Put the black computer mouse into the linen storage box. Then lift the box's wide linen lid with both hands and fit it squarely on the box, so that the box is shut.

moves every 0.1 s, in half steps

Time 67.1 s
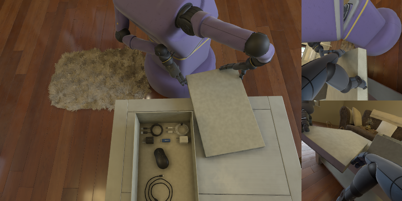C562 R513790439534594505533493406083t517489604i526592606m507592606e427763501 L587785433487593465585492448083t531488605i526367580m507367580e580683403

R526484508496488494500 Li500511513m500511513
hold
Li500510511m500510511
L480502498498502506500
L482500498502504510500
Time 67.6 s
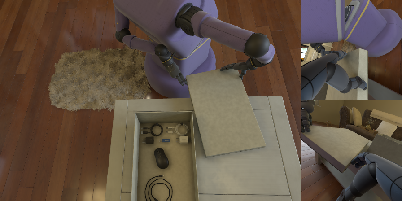C562 R513790439534594505533493406083t517489604i526593606m507593606e427763501 L587785433484593467585497447083t531490605i526373588m507373588e580684403

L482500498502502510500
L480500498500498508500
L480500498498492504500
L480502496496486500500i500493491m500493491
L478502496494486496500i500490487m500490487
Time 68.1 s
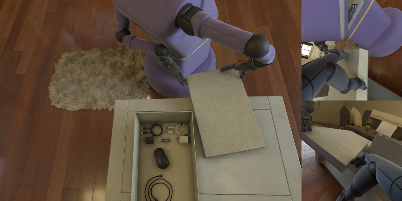C562 R513790439534594505533493406083t517489604i526593606m507593606e427763501 L587785432484593468588499453083t529489606i526372586m507372586e580685402

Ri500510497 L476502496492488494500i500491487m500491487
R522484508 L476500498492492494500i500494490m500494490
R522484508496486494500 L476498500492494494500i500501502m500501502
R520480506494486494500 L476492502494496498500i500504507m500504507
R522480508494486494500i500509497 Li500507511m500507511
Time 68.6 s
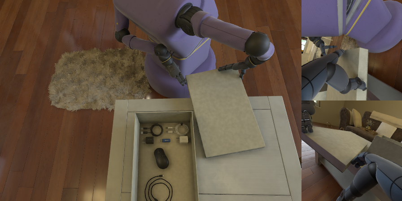C562 R512789438535594504533491406083t517489604i526593606m507593606e426763501 L587784432493593463590491458083t529490605i526365577m507365577e580683403

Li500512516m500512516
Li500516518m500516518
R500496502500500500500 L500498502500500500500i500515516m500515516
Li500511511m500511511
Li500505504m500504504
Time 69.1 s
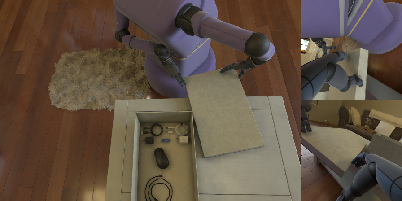C562 R512789439534594504532492406083t517489604i526596606m507596606e426763501 L587784432490593464591494458079t524474605i526379594m507379594e580683403

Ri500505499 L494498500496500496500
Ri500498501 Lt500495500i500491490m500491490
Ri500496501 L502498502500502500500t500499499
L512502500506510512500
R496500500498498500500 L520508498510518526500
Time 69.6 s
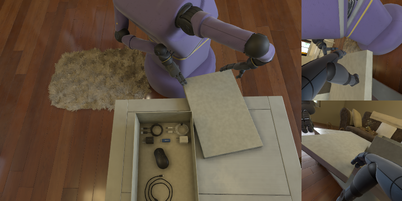C562 R512789439534594504534491406083t517489604i526593606m507593606e426762501 L588785432484593467589499454079t523465604i526371585m507371585e580684403

R476504492494492496500 L524512498511522532500
R456510485490486494500 L522514498511522530500
R456522483488486494500 L518522498512520526500
R468532487492490496500 L512532498508514522500
R486540496496494498500 L502540498504508514500
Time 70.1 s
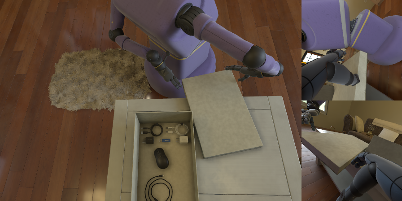C562 R503795435538593501543483411083t517489604i526592606m507592606e417761502 L592792432456588481577525441079t522465604i526370584m507370584e583702403

R502542502 L494540498502504506500
R512532506 L488530498
R518514506 L484516498
R518500506 L480504500498498496500t499499500
R518494506 L478494502496496494500t498498500
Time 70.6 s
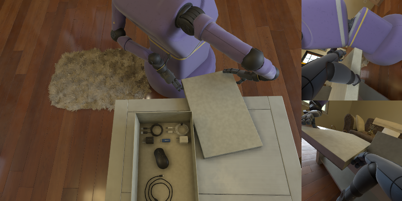C562 R506801435537593500542483411083t517489604i526592606m507592606e420763503 L589797431457588481576525440083t525469605i526370584m507370584e583707404

R522490506 L472490503496496494500t496496499
R526488508 L468490503494496494500t493494499
R530484509 L466490503494496496500
R532482511 L466490503496496498500
R530484511i500504499e516500496 L470494501496498502500
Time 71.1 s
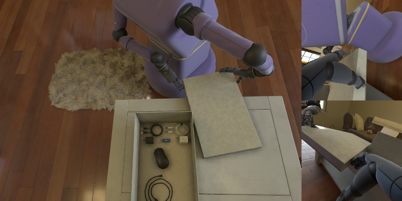C562 R508800435536593500540484410083t517489604i526588607m507588607e422763503 L585795432465591477580516442083t531484608i526370584m507370584e582699402

Ri500506499
Ri500507499
Ri500508498
Ri500509498
Ri500509498
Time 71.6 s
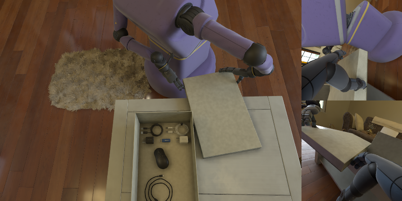C562 R508800435536593500540484410083t517489604i526588607m507588607e423764504 L585795432465591476580515442083t529487607i526370584m507370584e582698402

Ri500510498
Ri500511498
hold
R524484508i500511497 L478498500496496506500
R526482508i500511497 L476498500492490506500
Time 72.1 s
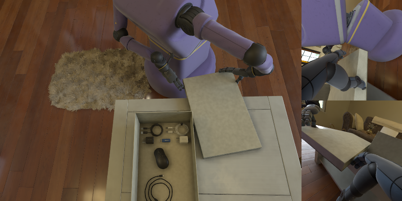C562 R508800435536593500539484409083t517489604i526589607m507589607e423764504 L585795432466591474582514444083t529487606i526370584m507370584e582698402

R526480508i500512497 L474496500488486504500
R528478509 L472494499484484500500
R528476509i500513496 L472492501486486496500
R530474509 L472492501488490494500
R530470509i500514496 L472488499488490492500
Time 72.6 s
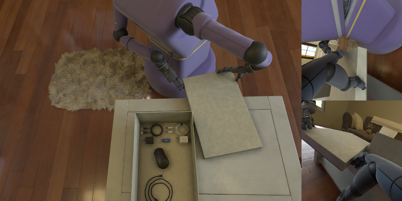C562 R508798435536593499539485409083t517489604i526590607m507590607e423764503 L584793432478589461588502453083t528487606i526370584m507370584e582696403

R530468509496488494500 L472486499490490490500
R530464509494488494500 L472482501490490492500
R530456507492488492500i500514496 L472476501490490496500i500502503m500502503
R532452507 L472474499490492498500i500504506m500504506
R532456507490486490500 L472476499492492498500i500506508m500506508
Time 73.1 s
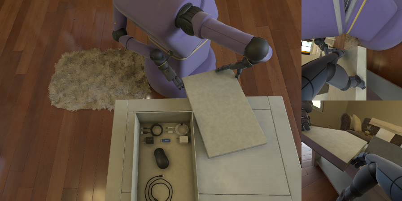C562 R507793434536593496537482409083t517489604i526592607m507592607e422763503 L583787433487589455591493460083t528487606i526369583m507369583e581689403

R534462507i500513496 L474482500492492500500i500509510m500509510
R534468509492484492500 L476488500492494500500i500509510m500509510
Li500509509m500509509
L478500494
Ri500510496
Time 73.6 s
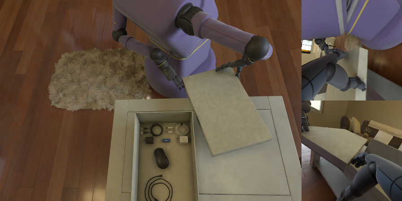C562 R507791433537593494537479409083t517489604i526594606m507594606e422763502 L582784434488588454592493462083t527489606i526373587m507373587e581687403

hold
Ri500509497
R530470513494486492500i500508497 L478492494494494500500
R530458511492484492500 L476478496
R528446509490484492500i500507498 L474464498496494498500e492454506
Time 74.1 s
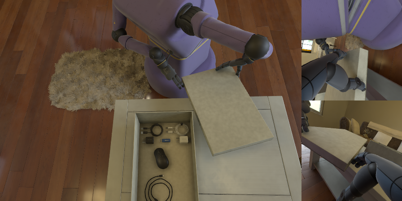C562 R507788432538592492537477410083t517489604i526594606m507594606e421762502 L582781434488588454593493463083t527489606i526373588m507373588e580686403

R528438509488482490500 L474454498496492498500e488446506
R526428506486482488500i500507498 L472442497496490500500e482438506
R526418504486482488500i500507498 L472432497496490500500
R524414502484482490500 L470428495496490500500
R522416498484484490500i500506498 L468432489
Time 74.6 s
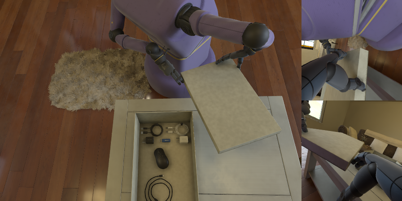C562 R506772429543589485537467413083t517489604i526594606m507594606e418760499 L579764435491589455595494468083t526489606i526373588m507373588e575671404

R516426494486486490500e481464468 L464442479494494500500
R512436492488486490500e479462468 L461452471
R506448488488488492500i500506499e477462470 L457466459496500500500
R502460482490492494500i500505499e475458468 L453478447496502502500
R498470478492494494500e479462472 L449490437494504502500
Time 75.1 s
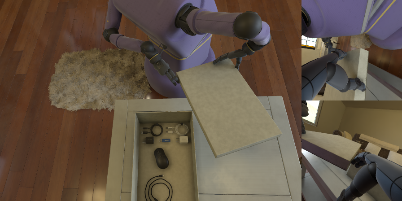C562 R500762420546586477531461413083t517489604i526594606m507594606e412753494 L573754425489589455594495467083t526489606i526373588m507373588e565658404

R494480476492494496500e486472482 L447498431494506502500
R495482472492494496500i500504499e490478484 L445502427494508502500
R495484470492496496500e486466478 L443504427494508502500
R495484472492496496500e484464476 L443504427494508502500
R495484472492494498500i500503499e490470480 L441500427494508502500
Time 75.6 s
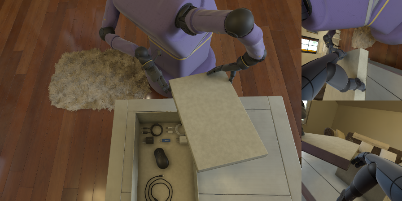C562 R490762409545584471521458412083t517489604i526594606m507594606e408748492 L563756407482588455591498459083t526489607i526373588m507373588e557652403

R493484472492494498500 L439498429494508500500
R491482472492494498500 L437494433496506498500
R488482474492494498500i500503500 L435490437496506498500
R486480474492494498500i500502500e482462480 L431488437494506498500
R484480474492494498500e480456478 L429484441494506496500
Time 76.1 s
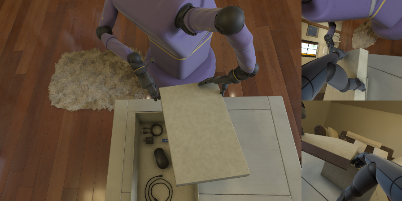C562 R477762398543583465513456411083t517489604i526593606m507593606e405744490 L550755390479587456588498452083t526489607i526373588m507373588e548648402

R484478474492494498500e484462482 L427482443496506494500
R482478476492494500500i500502500 L425480445496506494500e470474515
R482478474492494500500i500502500 L427480445494504496500e488474522
R484476474490494500500 L429478445494504496500e494480520
R486478474490494498500i500502500 L429482445496506494500e494488512
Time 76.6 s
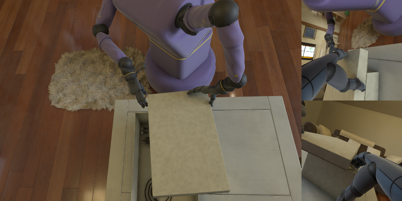C562 R463760388540582459505453412083t517489604i526592607m507592607e401739489 L535751376479588458584495447083t525489607i526373588m507373588e543643405

R486482474492494498500 L429484447496506494500e496494506
R489482472492492500500 L431486449494506496500e502500500
R490484474492492500500 L433490451494504496500e506506494
R492488476490494500500 L435494455496504496500e506512490
R498490480490494500500 L441494461496504496500e504514486
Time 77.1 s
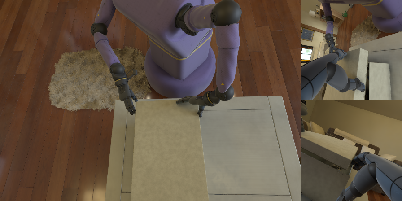C562 R451761379538581454499451413083t517489604i526592607m507592607e400736487 L521750363479589459581492442083t525489607i526373588m507373588e545644405

R504490482492492500500 L449496467494504496500e500514484
R512486488492490500500i500503499 L456496473494502496500e496512486
R516486492494490500500 L462498479496502496500e492512486
R524484496 L470496489e490508490
L478496498
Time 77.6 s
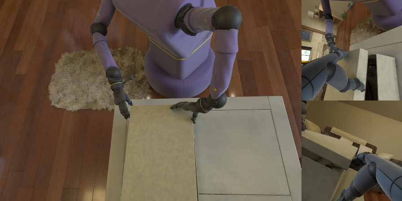C562 R445763375537580453497451413083t517489604i526591607m507591607e401733485 L515750357479589460579491440083t524489607i526373588m507373588e546647402

Ri500504499
hold
L486496504
R542488511i500504499 L486500508
R544496515494484500500 L488506514496498496500e504502498
R544504515i500505499 L488514516496496496500e510508496
